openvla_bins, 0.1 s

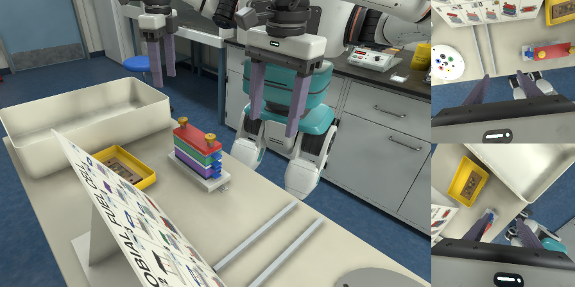R -142 -187 762, 0 83 55, 26 -53 80, 78. L 112 -45 536, -1 83 56, -66 -42 62, 78. Base. Camera 499, 1 -83 -56

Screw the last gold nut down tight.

122 121 134 128 119 121 155 128 128 128 128 128 128 156 128 128 128
